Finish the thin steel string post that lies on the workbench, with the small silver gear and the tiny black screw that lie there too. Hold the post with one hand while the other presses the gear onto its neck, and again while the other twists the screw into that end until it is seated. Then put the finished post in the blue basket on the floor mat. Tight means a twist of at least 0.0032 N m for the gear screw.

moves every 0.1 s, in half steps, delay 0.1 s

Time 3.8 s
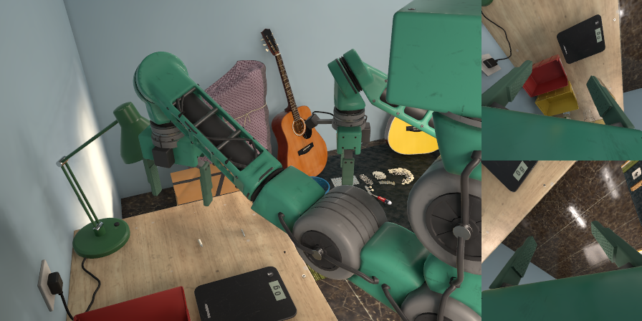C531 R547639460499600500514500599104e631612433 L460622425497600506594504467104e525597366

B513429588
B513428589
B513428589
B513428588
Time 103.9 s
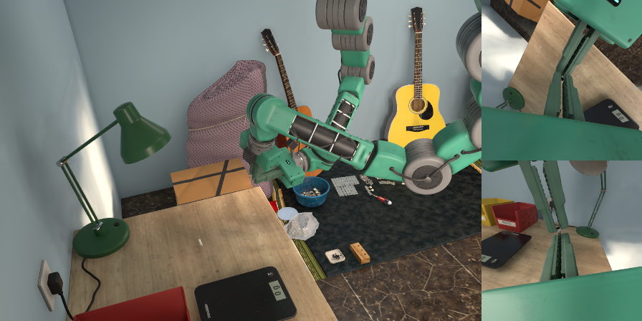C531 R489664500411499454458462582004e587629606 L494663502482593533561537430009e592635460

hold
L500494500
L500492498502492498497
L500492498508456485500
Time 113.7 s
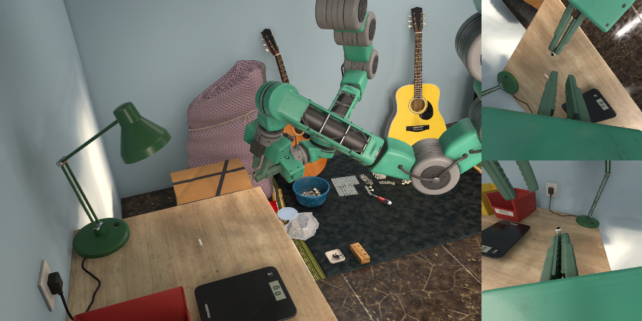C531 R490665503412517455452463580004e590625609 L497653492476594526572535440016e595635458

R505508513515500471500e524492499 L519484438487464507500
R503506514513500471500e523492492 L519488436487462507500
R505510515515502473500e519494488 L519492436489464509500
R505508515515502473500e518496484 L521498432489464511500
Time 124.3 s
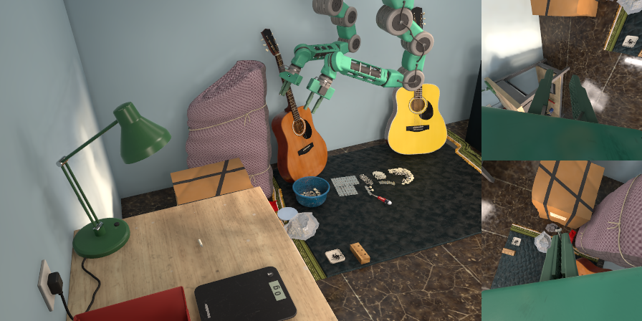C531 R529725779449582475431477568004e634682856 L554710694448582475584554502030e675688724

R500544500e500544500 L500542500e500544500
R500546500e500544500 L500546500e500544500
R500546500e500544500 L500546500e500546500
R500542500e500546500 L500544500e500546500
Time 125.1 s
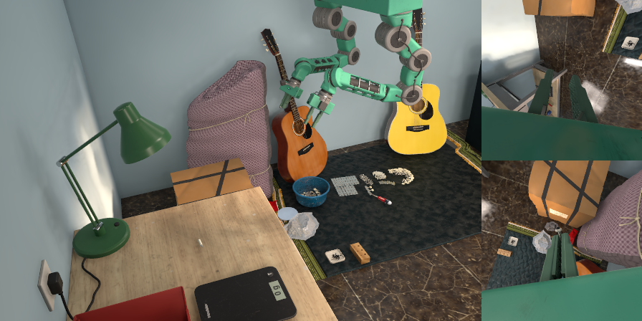C531 R529743779449582475431477568004e634700856 L554728694448582475584554502030e675706724

R500544500e500546500 L500544500e500544500
R500546500e500546500 L500546500e500544500
R500544500e500544500 L500544500e500544500
R500542500e500544500 L500544500e500544500
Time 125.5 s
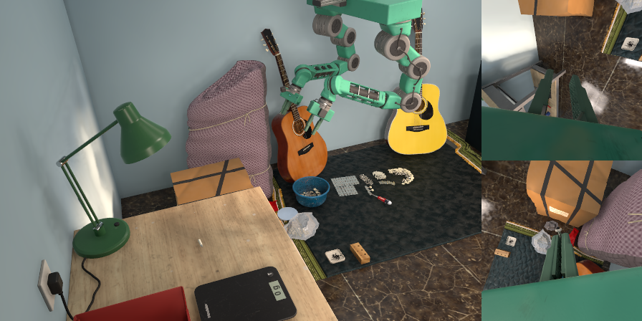C531 R529752779449582475431477568004e634709856 L554737694448582475584554502030e675715724

R500544500e500544500 L500544500e500544500
R500546500e500544500 L500546500e500546500
R500544500e500544500 L500542500e500546500
R500542500e500544500 L500540500e498544500
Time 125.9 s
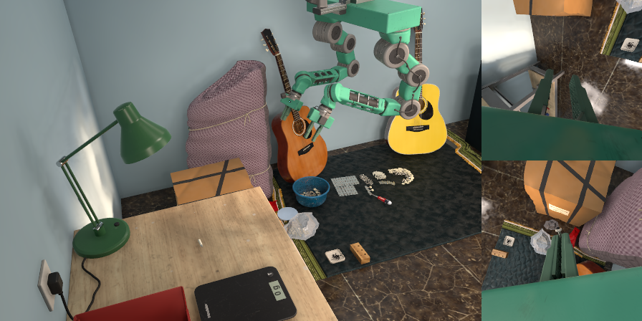C531 R529761779449582475431478568004e634717856 L554746694448582475584554502030e675724724

R500540500e500544500 L500540500e498544500
R500536500e500544500 L500536500e498544500
R500528500e500540500 L500528500e496540500
R500520500e500530500 L500520500e498528500
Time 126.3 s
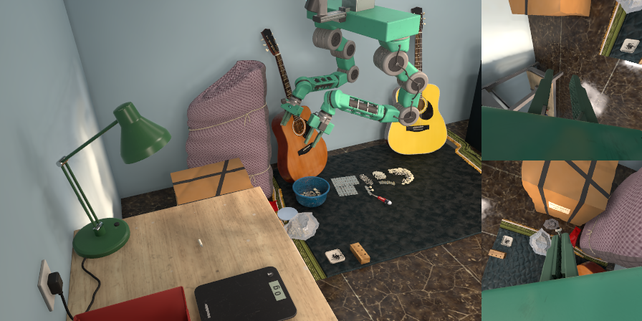C531 R529769779449582475431477568004e634726856 L554754694448582475584554502030e675733724

R500514500e500516500 L500514500e498516500
L500508500
hold
hold
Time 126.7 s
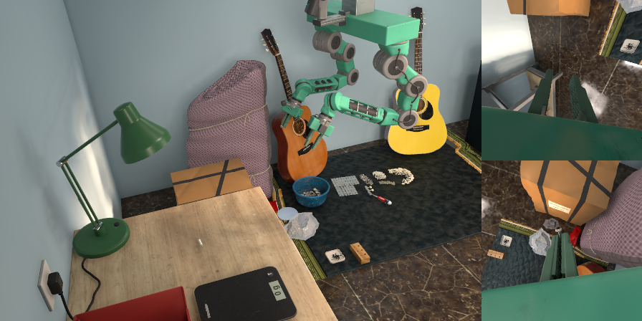C531 R529771779449582475431477568004e634730856 L554756694448582475584554502030e675737724

hold
R500504500 L500506500
R500516500e500518500 L500518500e500516500
R500534500e500534500 L500534500e500532500
R500546500e500544500 L500544500e500544500
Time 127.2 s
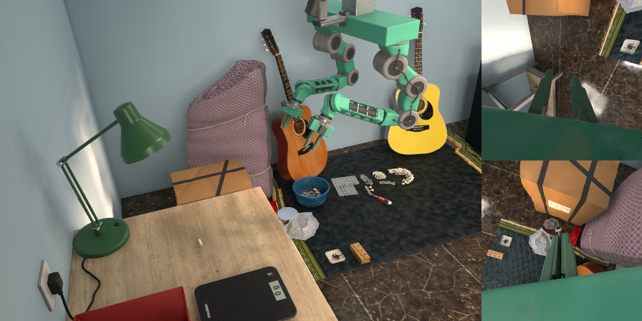C531 R529773779449582475431478568004e634731856 L554758694448582475584554502030e675738724

R500542500e500542500 L500540500e500544500
R500530500e500534500 L500530500e498534500
hold
hold
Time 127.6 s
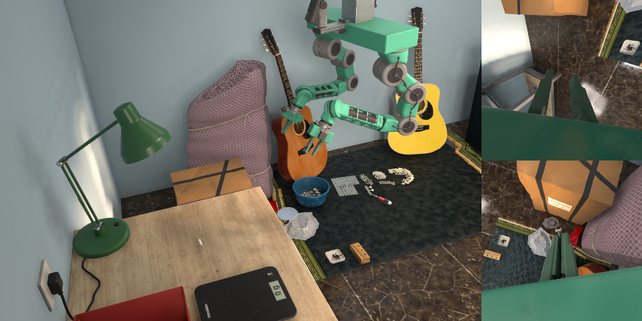C531 R529780779449582475431478568004e634739856 L554765694448582475584554502030e675746724

hold
hold
hold
R511516511
R524532523
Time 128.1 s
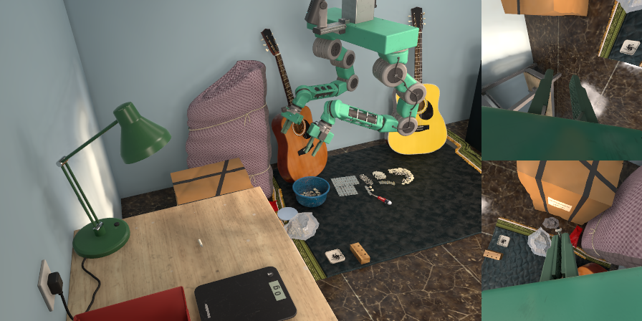C531 R529780779449582475431478568004e633740856 L554765694448582475584554502030e675746724

R538552537
R545564544
R553578550502500498500
R558588555504500496500
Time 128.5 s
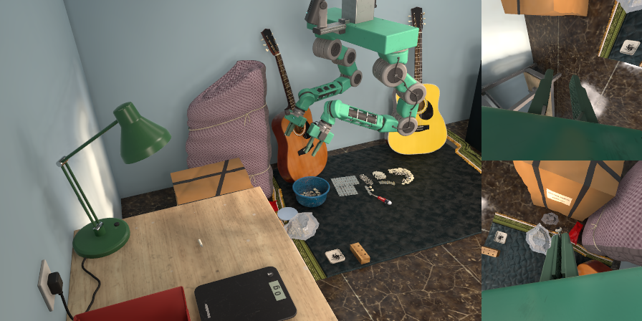C531 R535789785449582475430477568004e641733861 L554765694448582475584554502030e675746724

R560594555505500493500e542466519 Le500498500
R560596557507502491500e537476510 Le500496500
R558596555507502489500
R556598553509502489500
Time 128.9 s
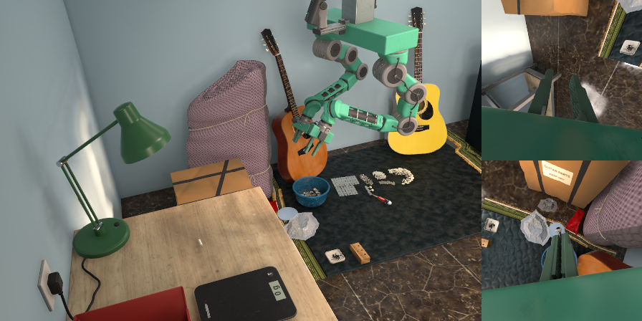C531 R546807796452585478430478568004e649726865 L554765694448582475584554502030e675746724

R555602551512502487500
R551604548514502487500
R549606548514500485500
R547608546514500484500
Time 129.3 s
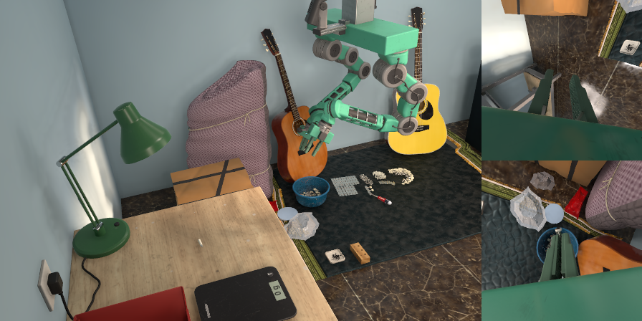C531 R557827806459590485429479567004e652725863 L554765694448582475584554502030e675746724

R545610544514502482500
R542612539514502482500
R538614535514502484500
R533616532514502484500
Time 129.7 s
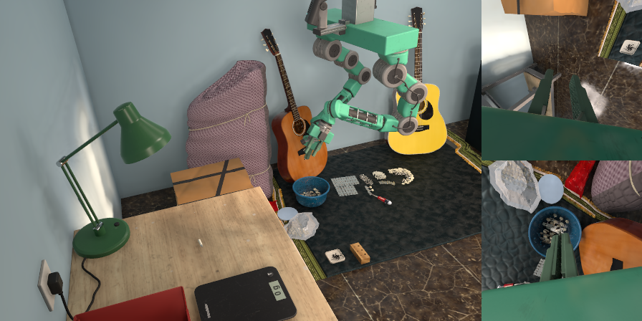C531 R567851816471596495427481566004e649734855 L554765694448582475584554502030e675746724

R527616527514502484500
R522614523512502485500
R516602514509502489500
R511586509507500493500
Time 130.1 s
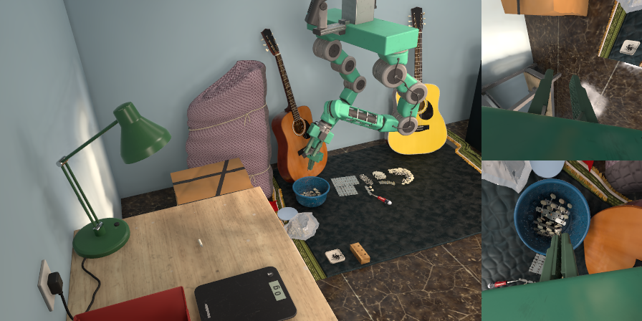C531 R572872820480598503426483565004e642742851 L554765694448582475584554502030e675746724

R505562505
R502542502
R502522500
L500500500
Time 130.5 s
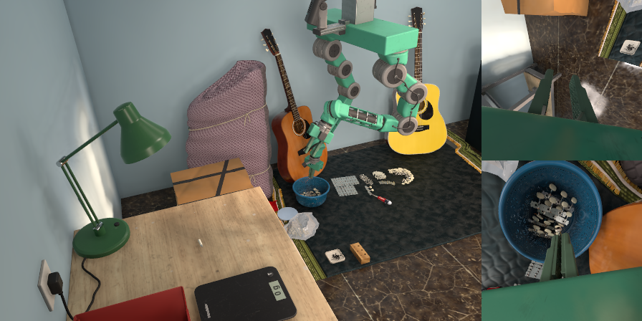C531 R573886821483598506425483565004e633749847 L554765694448582475584554502030e675746724

hold
hold
hold
R496514498
R493532493
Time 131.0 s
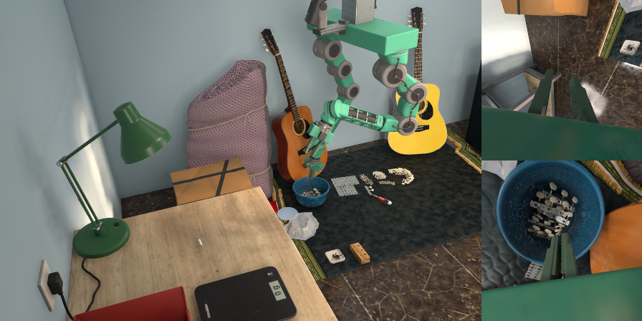C531 R573886821483598506425483565004e633749847 L554765694448582475584554502030e675746724

R489552487
R488564484
R490578485
R491584487
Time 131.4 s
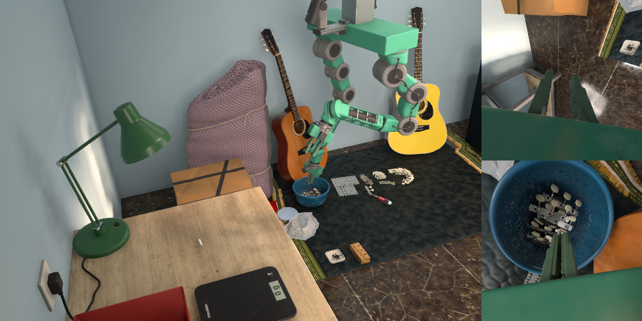C531 R572896819483598506425483565004e625753843 L554765694448582475584554502030e675746724

R495576489
R495560493
R498546498
R502532500
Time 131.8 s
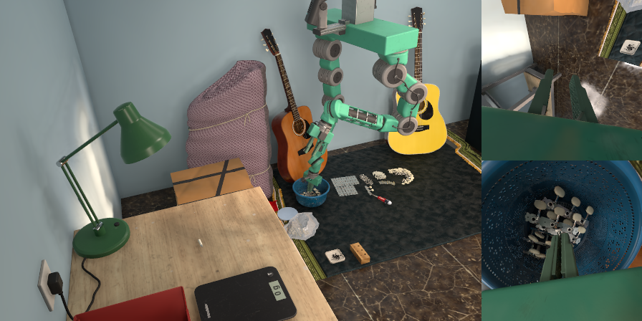C531 R570911817483598506425483565004e607759832 L554765694448582475584554502030e675746724

R502520502
R502512500e435496454
Re454496466
hold
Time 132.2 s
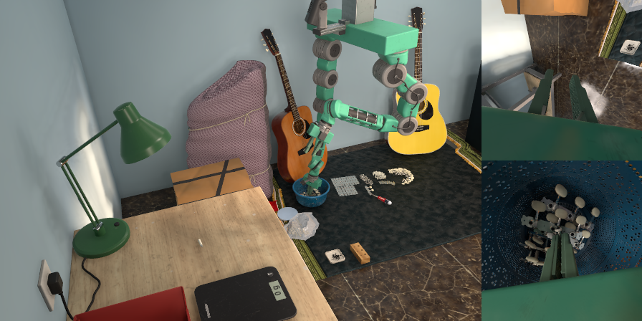C531 R570915817483598506425483565004e593760822 L554765694448582475584554502030e675746724

hold
hold
hold
R500500500
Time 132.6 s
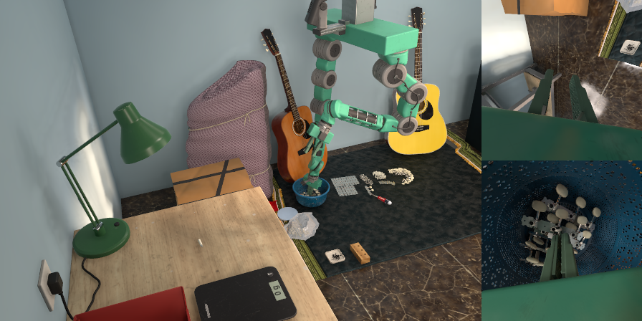C531 R570916817483598506425484565004e590759820 L554765694448582475584554502030e675746724

R498500498500500500510
R500500500500500500508
R500498500
hold
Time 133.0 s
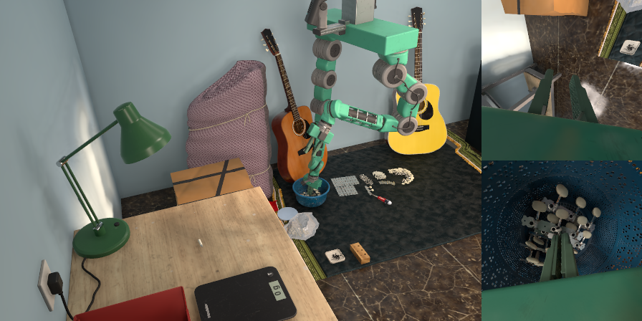C531 R570916817483598506425484565004e590759820 L554765694448582475584554502030e675746724

hold
hold
hold
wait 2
R500496502e517498512
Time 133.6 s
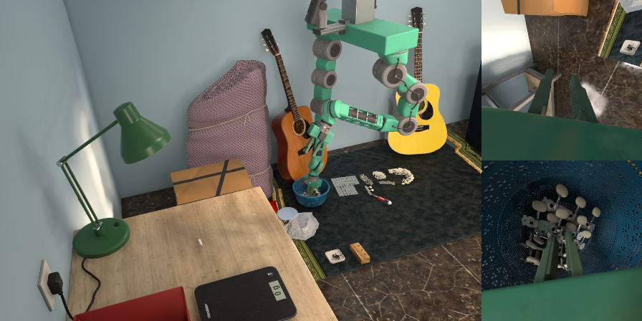C531 R570915817483598506425484565014e590759820 L554765694448582475584554502030e675746724

R500484500
R502476500e591498565
R508472501e582498560
R504466502e569492550
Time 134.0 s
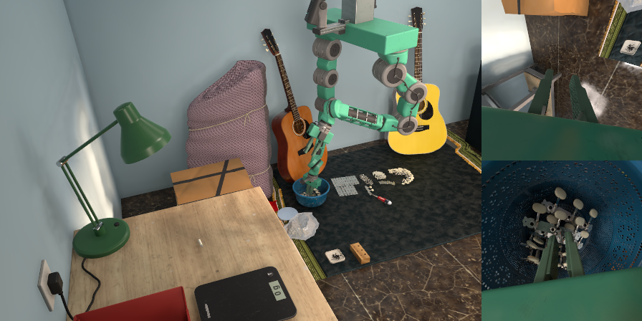C531 R570913817483598506426483565014e600759827 L554765694448582475584554502030e675745724

R496452500e574486553
R494438497
R498426500
R500414502
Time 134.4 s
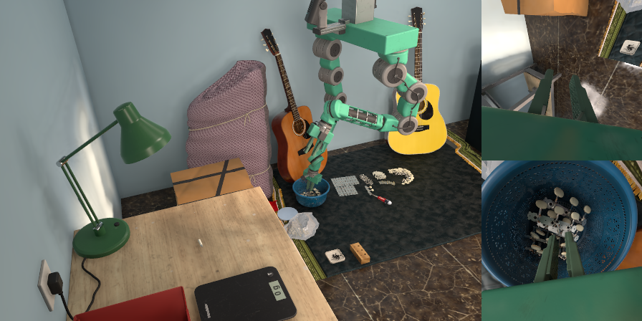C531 R570904817484598506426484565014e615757838 L554765694448582475584554502030e675745724

R500414502500500500526
R498434500
R496460498
R496474498
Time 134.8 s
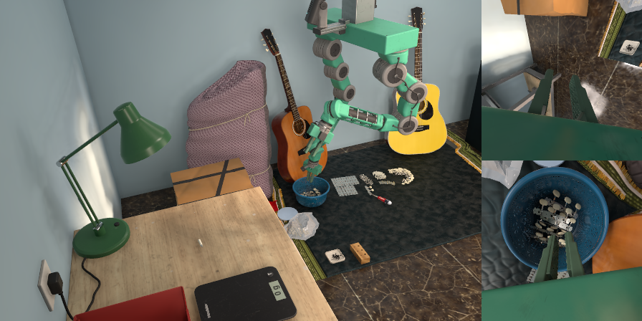C531 R571888817484599506425484565014e628751847 L554765694448582475584554502030e675745724

R496476500
R500474502
R500474502
R500478500
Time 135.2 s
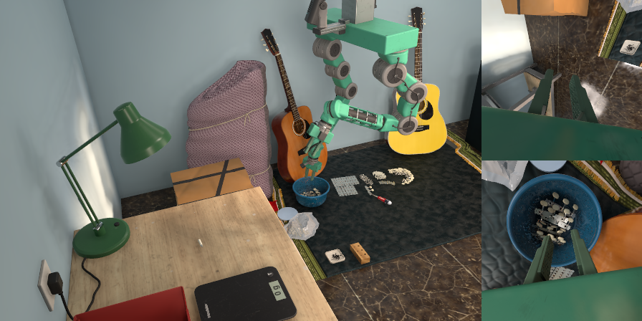C531 R570883817484598506425484565037e631748849 L554765694448582475584554502030e675745724

R498480500
R500470500
R500450500
R502436500
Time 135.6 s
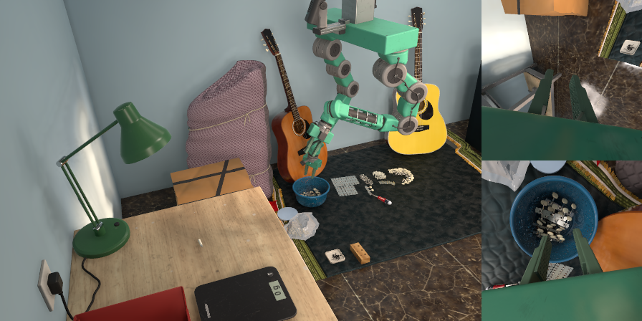C531 R570878817484598506425484565040e634747851 L554765694448582475584554502030e675745724

R502442502
R500458502
R498478500
hold
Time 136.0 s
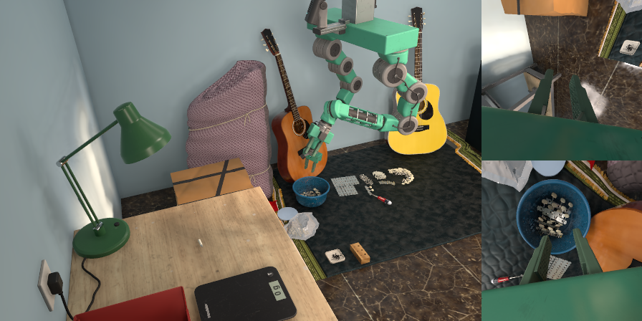C531 R571867818484598506425484565040e639742855 L554765694448582475584554502030e675745724

hold
hold
hold
hold
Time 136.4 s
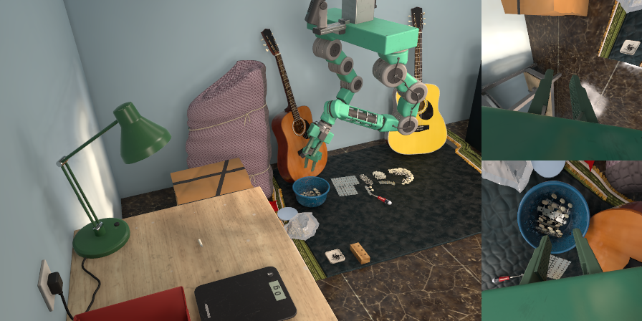C531 R570866817484598506425484565040e639742855 L554765694448582475584554502030e675745724

hold
hold
hold
hold
